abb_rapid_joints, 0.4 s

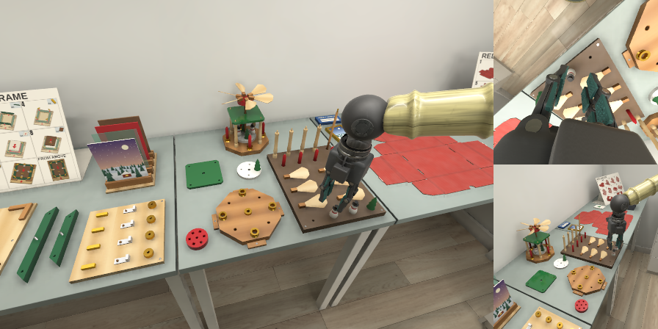R joints 127 44 57 127 -72 -70 -76, 575 -141 108, 1 1 -100, 53 85 1, 37. Torso joints 537. Camera 133 13 574, 74 13 -66, 17 -99 0
MoveAbsJ [127.1,44.4,56.5,126.8,-72.4,-70.4,-76.3], vmax, fine, tool0;
g_MoveTo 37.0;
Set_torso [537.4];

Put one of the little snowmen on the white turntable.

MoveAbsJ [126.3,45.0,55.0,127.8,-74.2,-69.6,-77.6], vmax, fine, tool0;
